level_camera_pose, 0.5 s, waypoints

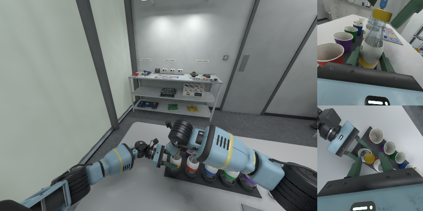R 93 455 358, 8 91 40, 75 -32 58, 50. L 93 555 359, 96 18 -22, -22 0 -98, 54. Base. Camera 646, 0 49 87, 100 0 0
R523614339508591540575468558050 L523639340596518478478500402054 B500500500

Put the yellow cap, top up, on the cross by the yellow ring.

R523613339512582556598499481010 L523639340596518478478500402048
